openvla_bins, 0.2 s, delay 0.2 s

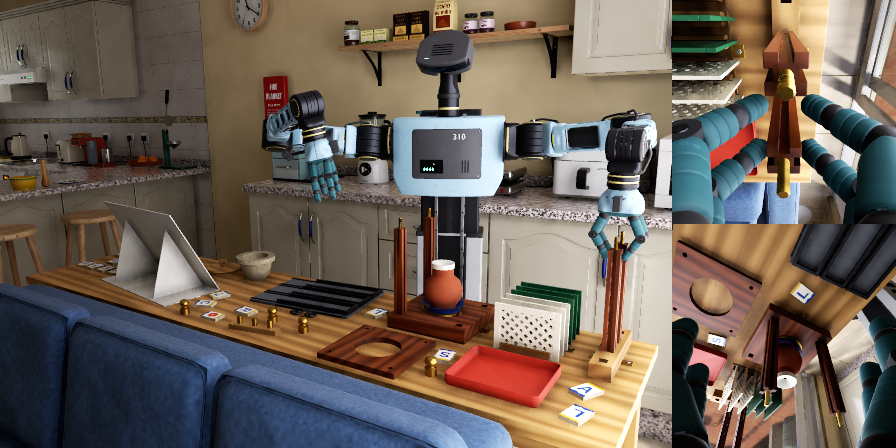R -20 -81 1469, 23 96 18, 10 -20 97, 112, tips 19 -66 131, 19 66 131, -19 66 131, -19 -66 131. L 587 58 1209, 2 98 21, 81 10 -58, 21, tips 18 19 131, 19 -18 130, -19 -19 130, -19 19 130. Base. Camera 556, -2 -98 -20

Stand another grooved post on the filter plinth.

128 128 128 128 128 128 255 128 128 128 128 128 128 128 128 128 128 128 128 128 128 128 128 128 128 25 128 127 128 128 130 128 128 129 128 128 128 128 128 128 128
